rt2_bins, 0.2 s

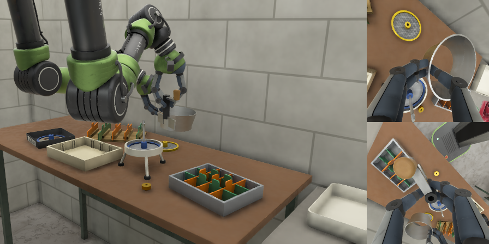R 432 10 300, -3 2 -100, -89 46 3, 6, tips 0 -10 144, 12 13 145, -12 12 146. L 589 295 202, 45 -10 -89, 55 -76 36, 0, tips 0 7 144, 12 -6 145, -12 -7 146. Base. Camera -125 -812 497, 58 77 -25, 80 -59 3

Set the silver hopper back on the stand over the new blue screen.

0 128 128 128 128 128 128 255 128 128 128 128 128 128 128 128 128 96 128 152 124 127 128 254 128 128 128 128 128 128 128 128 128 128 128 128
